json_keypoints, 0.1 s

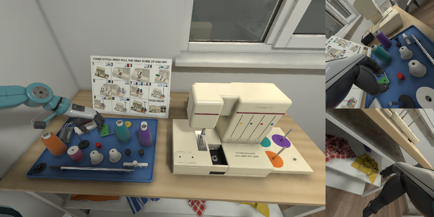R 342 -361 678, 0 0 -100, 100 0 0, 96, tips 15 -12 123, 21 106 124, 4 106 125. L 396 445 882, 0 1 -100, -69 72 1, 29, tips 15 -25 124, 24 -69 125, 7 -69 125. Base. Head 22 42. Camera 159 32 1336, 69 28 -67, 38 -93 0
{"right": {"points": [341.6, -360.6, 797.8, 283.6, -360.8, 677.8, 399.6, -360.8, 677.7], "thumb": [15.0, -12.0, 123.1], "index": [21.2, 105.6, 124.2], "middle": [4.0, 106.3, 125.3]}, "left": {"points": [396.4, 443.5, 1002.1, 379.6, 462.6, 882.3, 413.3, 427.6, 881.9], "thumb": [15.4, -25.0, 124.0], "index": [23.6, -68.5, 125.3], "middle": [6.7, -68.7, 125.5]}, "base": [0.0, 0.0, 0.000], "head": [0.386, 0.730]}

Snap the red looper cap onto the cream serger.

{"right": {"points": [341.1, -360.6, 797.9, 283.1, -360.7, 677.9, 399.1, -360.6, 677.9]}, "left": {"points": [372.7, 421.8, 987.1, 354.8, 437.7, 867.0, 390.3, 404.5, 867.2], "thumb": [15.5, -24.8, 124.0], "index": [23.6, -68.9, 125.2], "middle": [6.6, -68.7, 125.4]}, "base": [-0.2, 0.0, 0.000]}
